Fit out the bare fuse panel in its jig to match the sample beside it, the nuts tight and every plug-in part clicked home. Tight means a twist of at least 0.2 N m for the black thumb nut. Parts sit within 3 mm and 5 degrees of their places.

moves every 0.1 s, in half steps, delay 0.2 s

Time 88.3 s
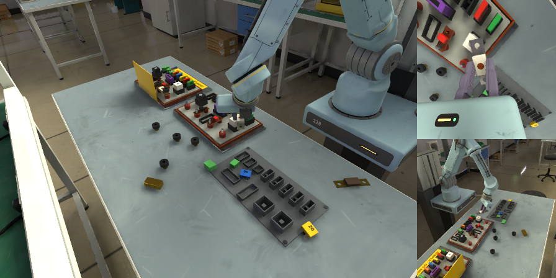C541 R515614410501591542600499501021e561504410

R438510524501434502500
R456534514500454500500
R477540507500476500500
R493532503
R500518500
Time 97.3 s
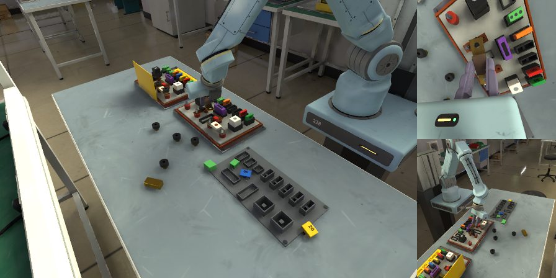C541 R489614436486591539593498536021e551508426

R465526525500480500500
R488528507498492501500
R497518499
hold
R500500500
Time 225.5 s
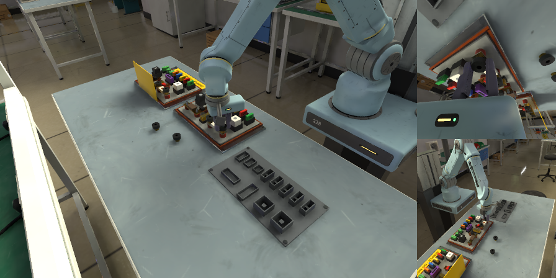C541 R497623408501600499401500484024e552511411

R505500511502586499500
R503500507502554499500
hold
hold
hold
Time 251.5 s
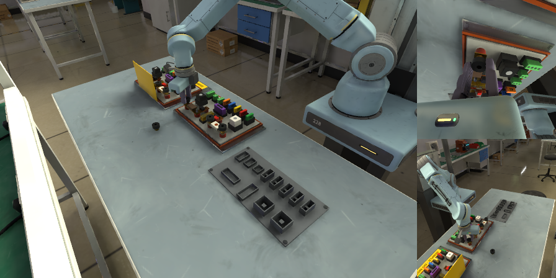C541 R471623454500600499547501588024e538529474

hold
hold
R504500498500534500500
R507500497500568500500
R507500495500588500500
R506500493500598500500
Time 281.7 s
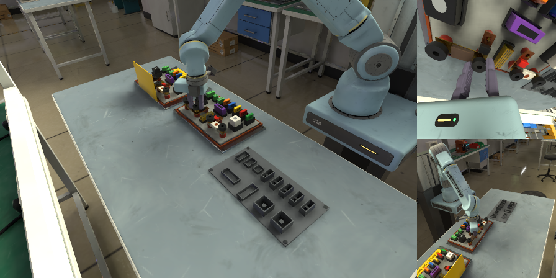C541 R482622437501600500591499458025e541517451

R487500495501612502500
R487500499500610500500
R486500502500612500500e494506466
R484500504500612500500e495508467
R486500508501614502500e495508463
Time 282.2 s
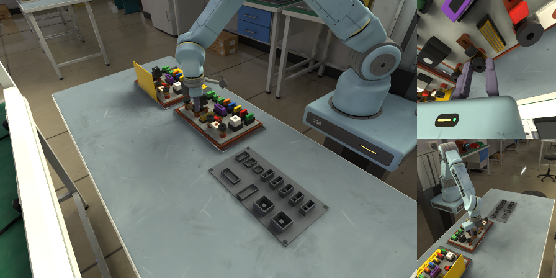C541 R480622435501600499507499400025e540517439

R487500510503612501500
R490500513502612499500
R493500514500612500500
R495500515500612500500
R498500516502612499500
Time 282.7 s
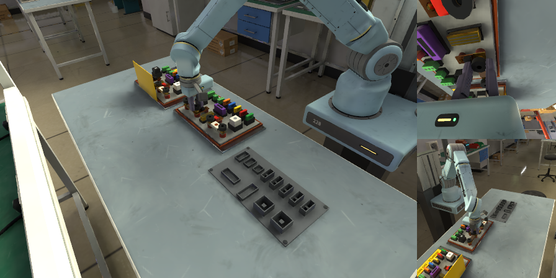C541 R477622436500600499416500446025e539519428

R501500517502612499500
R504500516502614499500
R506500515502612499500
R510500513503610501500
R509500511503602501500
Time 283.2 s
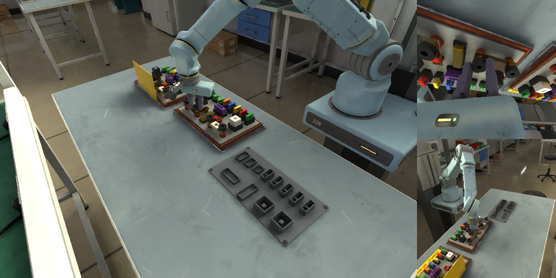C541 R476622439500600500413500549025e538522417

R510500509500588500516e501512471
R506500508502552499500
R501500508502514499500
R493500505500472500500
R489500505500438500500
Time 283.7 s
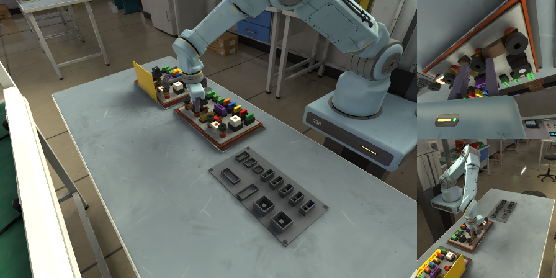C541 R478622441500600500478500597035e538526408

R487500499500412500500
R487500490500396500500
R488500488500392500500
R491500484500392500500
R495500483499390498500
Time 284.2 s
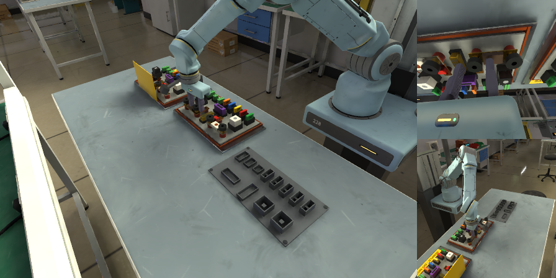C541 R476622441500600500425500566041e538524416

R499498481500390500500
R503500481500392500500
R507500482500392500500
R509500485500392500500
R514500487500390500500
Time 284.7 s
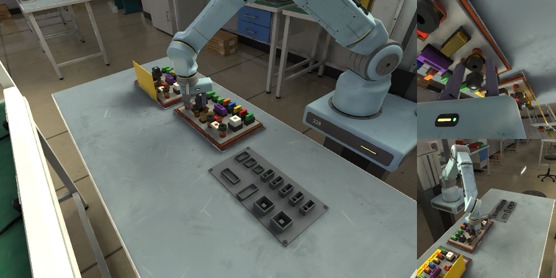C541 R475622437500600500405500468041e538520425

R516500491502390499500
R517500493501390497500e505490543
R518500497499392498500
R518500501500392500500
R517500504500392500500
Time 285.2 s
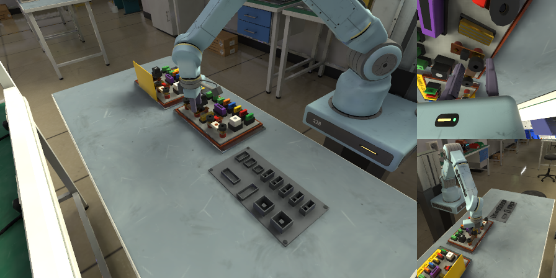C541 R478622433501600500481500402041e540517435

R516500508500392500500
R514500513500392500500
R512500512499392498500
R507502517499392498500
R505500517500392500500
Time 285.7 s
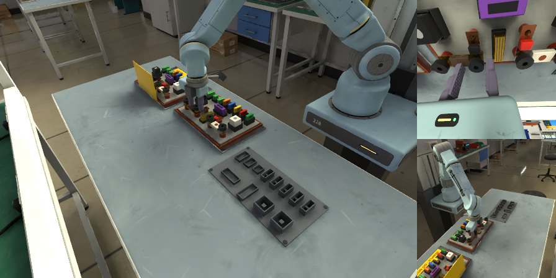C541 R483622435500600500575500434041e542516447

R501500517500390500500
R497500519500390500500
R493500518500392500500
R491500515500394500500
R489500509499404498500
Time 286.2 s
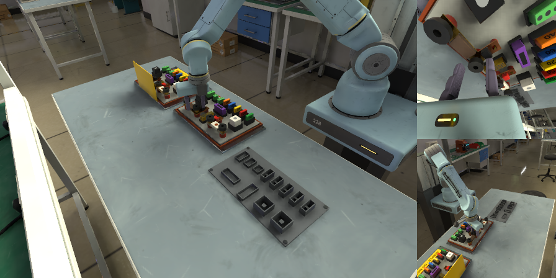C541 R484622440501600501595499532041e542518459

R487500505499416498460
R489500500500446500500
R493500494500480500500
R497502493500496500500
hold
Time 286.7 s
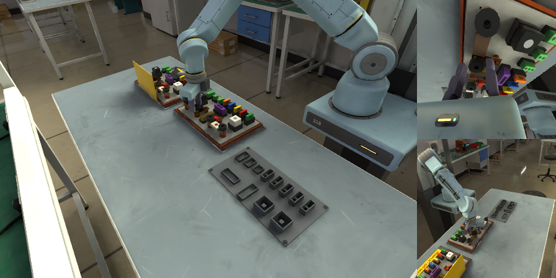C541 R481622442500600501541499591031e541522467

hold
R504502498500534500500
R507502497500570500500e503492486
R508502494500590500500
R508502492500602500500
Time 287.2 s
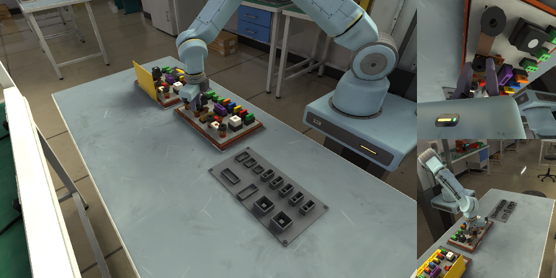C541 R481622441500600500549499587024e540522466

R505502491500606500500
R504502490500606500500
R502502488500610500500
R497502488502610499500
R495502489502610499500
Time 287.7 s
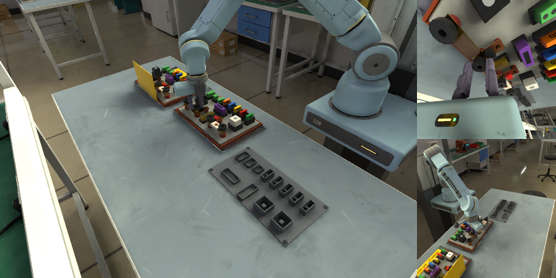C541 R482622439501600500599499511024e541518457

R492502490500612500500
R490502491501612502500
R489502494501612502500
R486502497500614500500
R485502500500612500500
